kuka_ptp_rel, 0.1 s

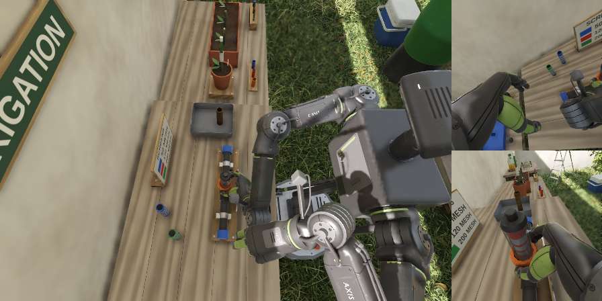R joints 93 -15 -116 71 -104 116 30, 494 -3 106, 66 -26 -71, -37 -93 1, 52, tips 15 12 124, 24 78 125, 6 79 125, -10 43 56, -22 42 51. L joints 125 55 -86 119 88 -99 71, 419 219 363, 0 0 -100, -99 -17 0, 75, tips 15 -2 124, 24 -92 126, 6 -92 126, -10 -40 66, -21 -39 59. Torso joints 405. Base. Camera 504 276 983, -1 -44 -90, -100 1 1

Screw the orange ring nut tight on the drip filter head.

R: PTP_REL {A1 0.12, A2 -0.42, A3 -0.23, A4 -0.94, A5 0.74, A6 -0.03, A7 -0.23}
R: GRIP(36.6)
L: PTP_REL {A1 0.04, A2 -0.03, A3 0.03, A4 -0.04, A5 0.04, A6 -0.05, A7 -0.01}
L: GRIP(75.3)
